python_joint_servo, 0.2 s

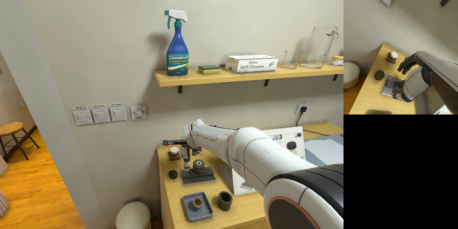R joints -23 8 110 -24 32 16, 619 225 1017, -2 -1 -100, 98 18 -2, 69, tips 21 21 177, 34 111 178, 9 112 178, -14 57 94, -30 55 85. Torso joints 505. Base. Camera 30 176 1599, 86 18 -48, 20 -98 0
arm.servo_j([-0.395, 0.148, 1.912, -0.422, 0.556, 0.275])
arm.gripper.move(0.069)
arm.move_thumb(0.021, 0.021, 0.177)
arm.move_index(0.034, 0.111, 0.178)
arm.move_middle(0.009, 0.112, 0.178)
arm.move_ring(-0.014, 0.057, 0.094)
arm.move_little(-0.030, 0.055, 0.085)
torso.move(0.505)
base.move(0.000, 0.000, 0.000)

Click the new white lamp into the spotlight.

arm.servo_j([-0.390, 0.285, 1.745, -0.340, 0.557, 0.156])
arm.move_little(-0.030, 0.056, 0.084)
